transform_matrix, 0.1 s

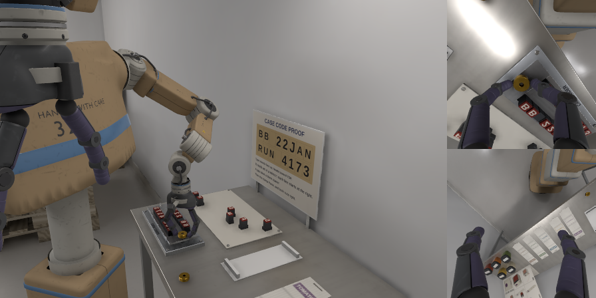R 338 -372 481, 0 0 -100, 0 100 0, 126, tips 0 -74 146, 0 74 147. L 194 257 48, 0 0 -100, -100 -5 0, 31, tips 0 24 146, 0 -24 147. Base. Camera 580 -618 630, -26 92 -30, 96 28 0
right matrix: -1.000 0.001 -0.002 0.338 0.001 1.000 0.000 -0.372 0.002 0.000 -1.000 0.481; gripper: 0.126; thumb: 0.000 -0.074 0.146; index: 0.000 0.074 0.147
left matrix: 0.054 -0.999 -0.004 0.194 -0.999 -0.054 -0.002 0.257 0.001 0.004 -1.000 0.048; gripper: 0.031; thumb: 0.000 0.024 0.146; index: 0.000 -0.024 0.147
base: 0.000 0.000 0.000

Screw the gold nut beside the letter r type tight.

right matrix: -1.000 0.001 -0.003 0.338 0.001 1.000 0.000 -0.373 0.003 0.000 -1.000 0.481
left matrix: 0.055 -0.998 0.003 0.194 -0.998 -0.055 -0.008 0.257 0.008 -0.002 -1.000 0.048
